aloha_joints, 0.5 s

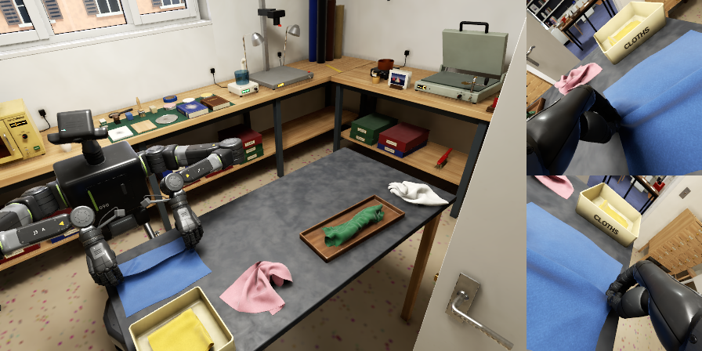R joints 115 39 -97 131 62 -85 98, 447 -94 40, 3 5 -100, 100 -6 3, 0, tips 15 45 122, 22 54 126, 4 53 125, -13 48 122, -27 50 110. L joints 107 52 -89 131 60 -80 80, 460 143 39, 3 -6 -100, -100 6 -4, 0, tips 14 -46 122, 18 -55 126, 4 -51 124, -12 -48 122, -28 -50 109. Torso joints 179. Base. Camera 1296 -66 823, -70 47 -54, 59 80 -8
[1.868, 0.905, -1.561, 2.292, 1.045, -1.403, 1.398, 0.00, 0.014, -0.046, 0.122, 0.018, -0.055, 0.126, 0.004, -0.051, 0.124, -0.012, -0.048, 0.122, -0.028, -0.050, 0.109, 2.003, 0.684, -1.694, 2.281, 1.075, -1.492, 1.714, 0.00, 0.015, 0.045, 0.122, 0.022, 0.054, 0.126, 0.004, 0.053, 0.125, -0.013, 0.048, 0.122, -0.027, 0.050, 0.110, 0.179, 0.000, 0.000, 0.000]

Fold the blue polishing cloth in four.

[1.877, 0.901, -1.552, 2.281, 1.070, -1.410, 1.386, 0.00, 0.019, -0.072, 0.108, 0.019, -0.035, 0.117, 0.004, -0.044, 0.121, -0.012, -0.047, 0.122, -0.028, -0.050, 0.109, 2.011, 0.685, -1.684, 2.277, 1.089, -1.495, 1.705, 0.00, 0.020, 0.073, 0.107, 0.019, 0.034, 0.116, 0.004, 0.045, 0.121, -0.013, 0.048, 0.122, -0.027, 0.050, 0.110, 0.179, 0.000, 0.000, 0.000]
